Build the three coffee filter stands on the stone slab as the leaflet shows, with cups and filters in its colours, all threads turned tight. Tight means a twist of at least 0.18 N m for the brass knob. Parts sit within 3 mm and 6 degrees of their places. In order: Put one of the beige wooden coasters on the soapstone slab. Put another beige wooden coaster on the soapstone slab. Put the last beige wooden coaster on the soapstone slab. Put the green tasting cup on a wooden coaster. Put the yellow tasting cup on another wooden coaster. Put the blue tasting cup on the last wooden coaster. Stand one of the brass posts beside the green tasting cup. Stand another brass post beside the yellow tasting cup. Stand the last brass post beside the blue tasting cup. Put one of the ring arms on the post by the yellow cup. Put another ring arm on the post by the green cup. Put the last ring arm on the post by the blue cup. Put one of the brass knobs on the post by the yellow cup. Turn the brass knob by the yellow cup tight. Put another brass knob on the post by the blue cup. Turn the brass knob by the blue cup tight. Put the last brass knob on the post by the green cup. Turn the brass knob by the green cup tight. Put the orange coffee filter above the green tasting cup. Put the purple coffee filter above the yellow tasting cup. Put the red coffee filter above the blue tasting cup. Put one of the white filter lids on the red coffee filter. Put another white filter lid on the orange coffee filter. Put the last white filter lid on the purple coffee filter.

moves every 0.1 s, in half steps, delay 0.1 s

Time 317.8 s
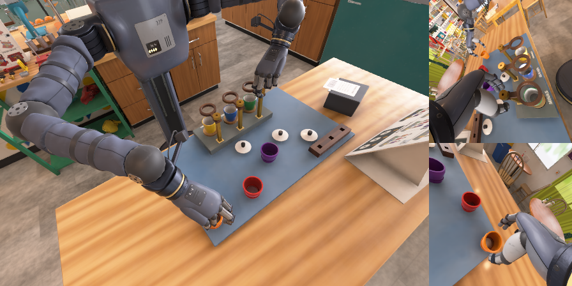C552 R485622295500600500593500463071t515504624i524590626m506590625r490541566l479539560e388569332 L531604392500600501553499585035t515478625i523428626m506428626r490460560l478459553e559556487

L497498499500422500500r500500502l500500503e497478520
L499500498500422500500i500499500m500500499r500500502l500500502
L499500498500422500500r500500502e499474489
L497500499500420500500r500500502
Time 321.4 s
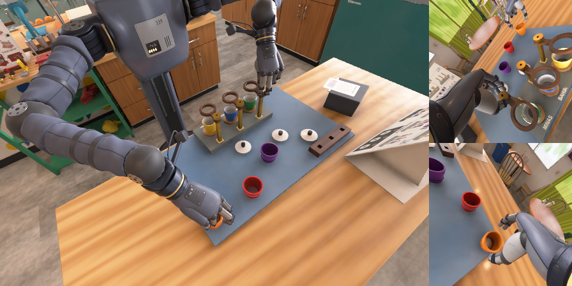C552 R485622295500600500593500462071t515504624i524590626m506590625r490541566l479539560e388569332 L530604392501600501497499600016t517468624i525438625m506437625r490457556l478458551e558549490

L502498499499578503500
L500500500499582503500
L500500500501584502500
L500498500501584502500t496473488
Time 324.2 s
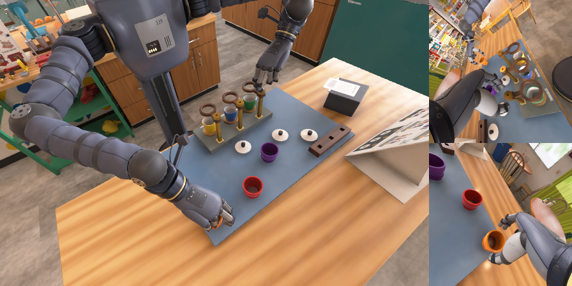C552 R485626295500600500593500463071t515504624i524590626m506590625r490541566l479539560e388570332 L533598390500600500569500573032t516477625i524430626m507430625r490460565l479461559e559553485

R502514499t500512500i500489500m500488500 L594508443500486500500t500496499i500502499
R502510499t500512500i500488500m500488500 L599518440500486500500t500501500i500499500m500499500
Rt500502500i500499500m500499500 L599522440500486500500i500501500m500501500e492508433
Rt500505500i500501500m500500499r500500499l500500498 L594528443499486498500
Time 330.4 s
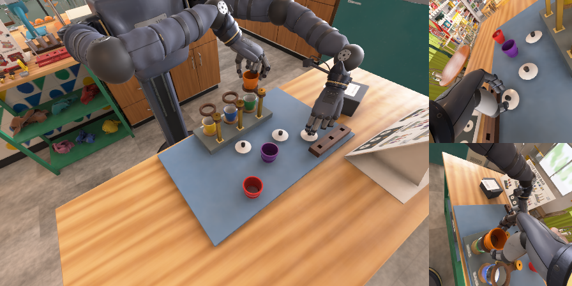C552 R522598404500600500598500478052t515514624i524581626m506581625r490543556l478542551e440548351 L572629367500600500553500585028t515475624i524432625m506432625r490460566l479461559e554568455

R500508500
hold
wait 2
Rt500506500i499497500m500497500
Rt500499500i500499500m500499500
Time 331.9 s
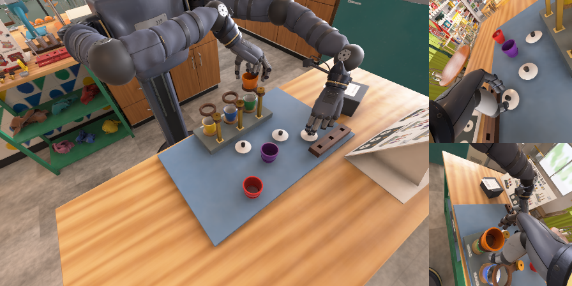C552 R522599404500600500598500478071t515504624i524590626m506590625r490540561l478539556e440548351 L572629367500600500553500585028t515475624i524432625m506432625r490460566l479461559e554568455

Rr500500502l500501503
R500488500r500500502l501500502
R499466498r500500502l500500501
R503460477500502500500r500500502
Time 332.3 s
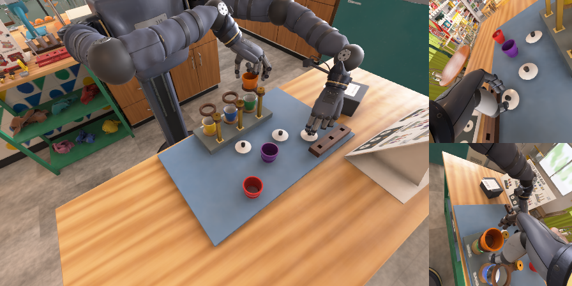C552 R522597404500600500598500478071t515503624i524590626m506590625r490540564l479539559e440548351 L572629367500600500553500585028t515475624i524432625m506432625r490460566l479461559e554568455

R509474442500504500500r500500502e475486484
R513494413500506500500
R517512394500510500500
R517524392500510500500
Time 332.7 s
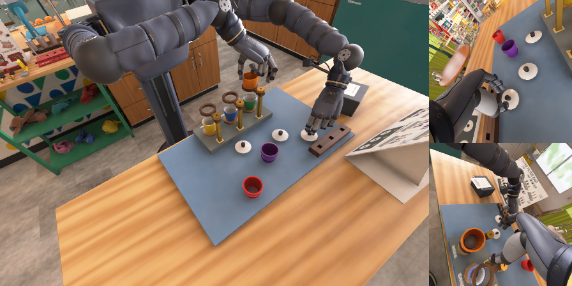C552 R524593390500600500597500475071t515503624i524590626m506590625r490540566l478539560e436545348 L572629367500600500553500585028t515475624i524432625m506432625r490460566l479461559e554568455

R518526393500510500500
R518524396500508500500e483518486
R517526394500508500500e484516488
R515532400499508498500
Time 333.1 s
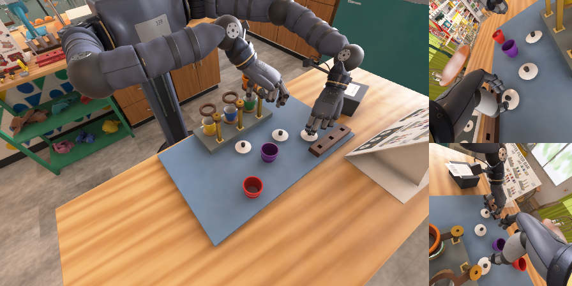C552 R529599363499600500595501468071t515503624i524590626m506590625r490540566l478539560e430552343 L572629367500600500553500585028t515475624i524432625m506432625r490460566l479461559e554568456

R513548413499508498500
R513562433497506499500
R510568453497506499500
R505566472
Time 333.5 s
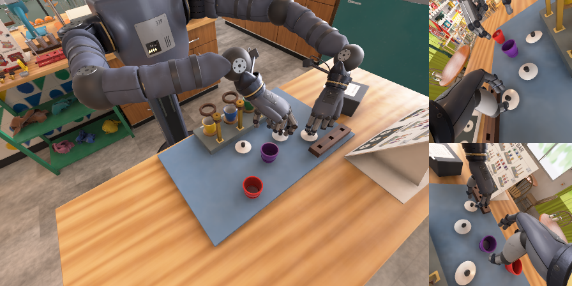C552 R532609349500600500593500463071t515503624i524590626m506590625r490540566l478539560e429558343 L572629367500600500553500585028t515475624i524432625m506432625r490460566l479461559e554568455

R501558486e498526501
R500544496
R500528500500500500500
R500516500
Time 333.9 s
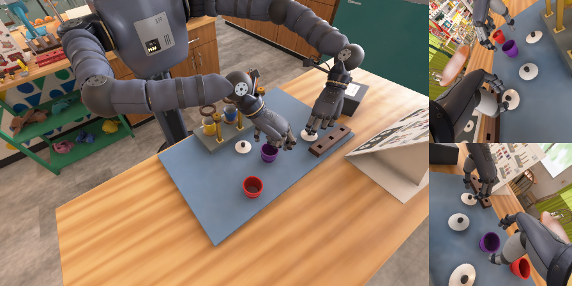C552 R532621346500600500593500462071t515503624i524590626m506590625r490540566l478539560e430564343 L572629367500600500553500585028t515475624i524432625m506432625r490460566l479461559e554567455

R500506500
hold
hold
hold
hold
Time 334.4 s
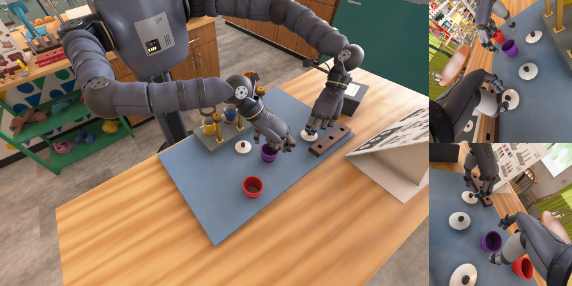C552 R532622346500600500593500462071t515503624i524590626m506590625r490540566l478539560e430565343 L572629367500600500553500585028t515475624i524432625m506432625r490460566l479461559e554568455

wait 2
R500514500 Le502508503
R499528498
R500530500
R500520500t500505500i500497500m500496500
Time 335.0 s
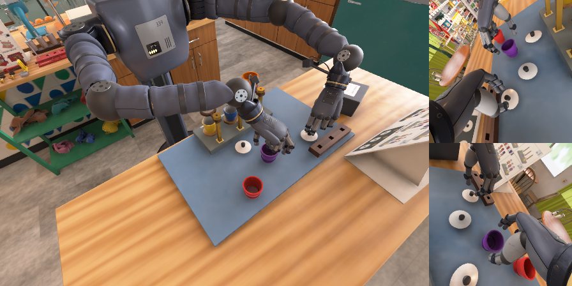C552 R532626346500600500593500462071t515503624i524590626m506590625r490540566l478539560e430568343 L572629367500600500553500585028t515475624i524432625m506432625r490460566l479461559e554569456

R498516501t500513500i500489500m500488500
R498510501m500488500
Rt500501500i500499500m500499500
R500502500t500502500i499502500m500501500r500500499l501500499
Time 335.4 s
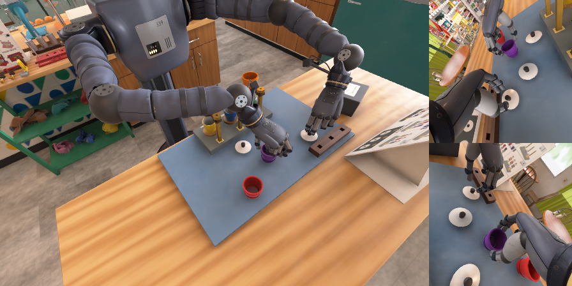C552 R532629346500600500593500462054t515512624i524581626m506581625r490540566l478539560e430570344 L572629367500600500553500585028t515475624i524432625m506432625r490460566l479461559e554568456

Rt501508499i499500499m500499499r500500497l501501498
Rt501511499i499497499m500496499l501500497
Rr500500497l501500497
Rt500511499i500493500m500492499r500500497l501500497
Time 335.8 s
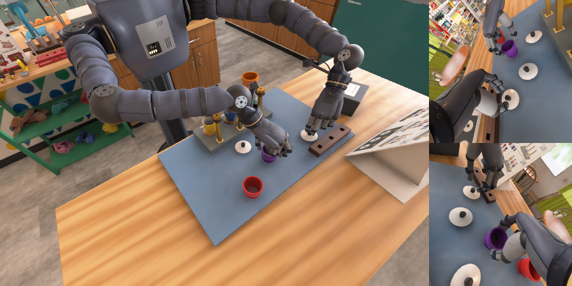C552 R532629346500600500593500462053t515514624i523583625m506582625r490540564l479539558e430570344 L572629367500600500553500585028t515475624i524432625m506432625r490460566l479461559e554569456

Rr500500497
Rr500500497l500500498
Rr500500497l500500498
Rm500494499l500500498
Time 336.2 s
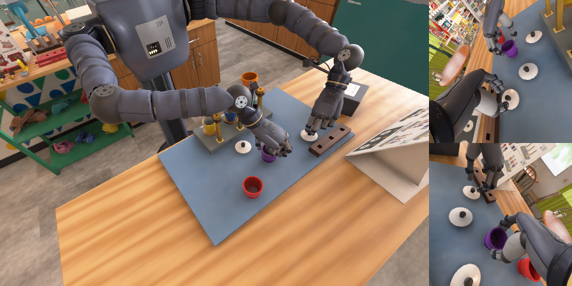C552 R532629346500600500593500462052t515514624i524581625m506581625r490540560l479539555e430570344 L572629367500600500553500585028t515475624i524432625m506432625r490460566l479461559e554569456

R500494500
R500474500r500501498l500501499
R498448501
R497418502e494454494
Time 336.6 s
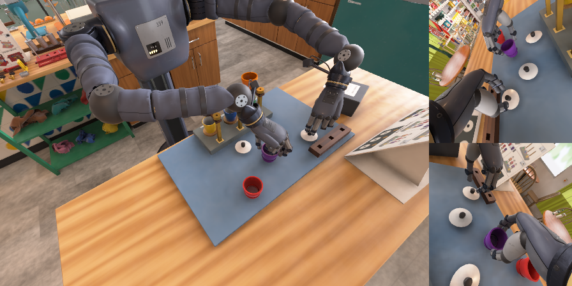C552 R532626346500600500593500462052t515514624i524581625m506581625r490541557l479540552e430568343 L572629367500600500553500585028t515475624i524432625m506432625r490460566l479461559e554569456

R497396502t501512499r499501499l500501499e496442493
R496384505e492436498
R492384507500498500500e490440499
R484386512500494500500r500502499l500501499e485444497
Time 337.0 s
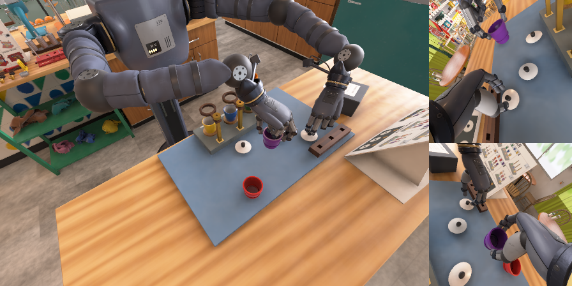C552 R531607346500600499593500462052t515514624i524581625m506581625r490541557l478541551e429558342 L572629367500600500553500585028t515475624i524432625m506432625r490460566l479461559e554569455

R468398520502492499500
R439440539501484502500
R414478555501478502500
R402498562500476500500e418502468
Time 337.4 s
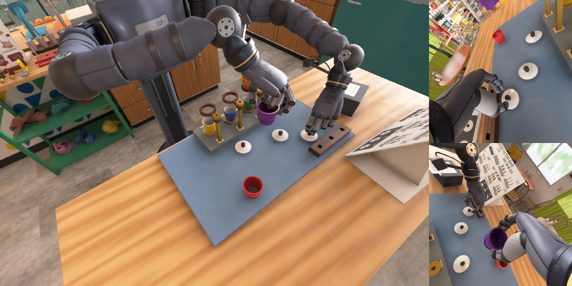C552 R524586351500600500595500469052t515514624i524581625m506581625r490543556l478542551e422548340 L572629367500600500553500585028t515475624i524432625m506432625r490460566l479461559e554568455

R400502563500474500500e419498474
R401502565501474502500
R404506565503474501500
R411512559503476501500
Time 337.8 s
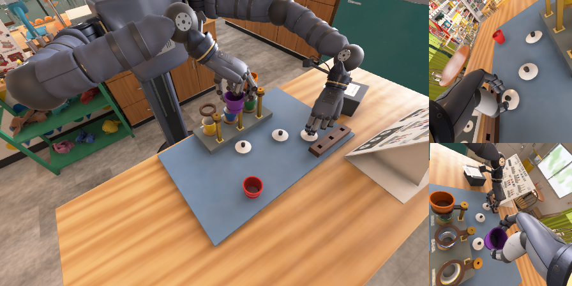C552 R502586365501600499599499487052t515514624i524581625m506581625r490543556l478542551e405548334 L572629367500600500553500585028t515475624i524432625m506432625r490460566l479461559e554568455

R423520550502480503500
R445526537501486502500
R465528524501490502500
R482526512501494502500e486506499
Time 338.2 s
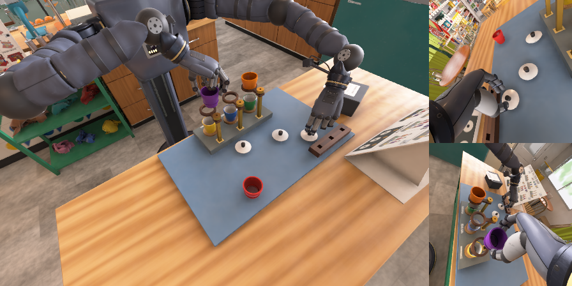C552 R486589375501600499600499502052t515514624i524581625m506581625r490543556l478542551e394552332 L572629367500600500553500585028t515475624i524432625m506432625r490460566l479461559e554568455

R492520507
R497512504
R498506501
hold
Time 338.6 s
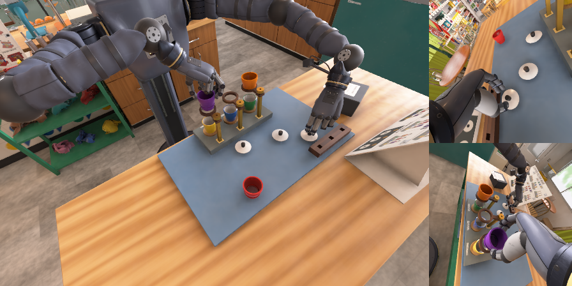C552 R483594377500600500600500505052t515514624i524581625m506581625r490543556l478542551e392553332 L572629367500600500553500585028t515475624i524432625m506432625r490460566l479461559e554568456

hold
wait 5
R500502500
R499506498
R497508499
